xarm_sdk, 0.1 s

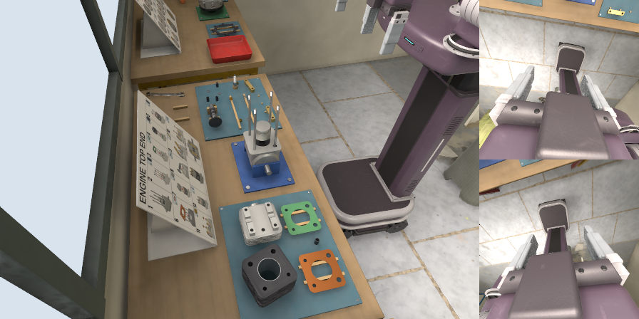R 329 -119 393, 0 0 -100, 0 -100 0, 94. L 355 210 431, 0 0 -100, 0 -100 0, 94. Base. Camera 787 851 787, -9 -66 -75, -99 16 -2
right.set_servo_cartesian([328.5, -119.0, 393.4, -180.0, 0.0, 0.0])
right.set_gripper_position(850)
left.set_servo_cartesian([355.0, 209.9, 430.5, -179.9, 0.0, 0.0])
left.set_gripper_position(850)
base.move(0.0, 0.0, 0.0)

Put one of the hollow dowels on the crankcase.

right.set_servo_cartesian([328.6, -118.7, 393.5, -180.0, 0.0, 0.0])
left.set_servo_cartesian([355.1, 210.2, 430.6, -180.0, 0.0, 0.0])
base.move(44.5, 29.8, 0.5)
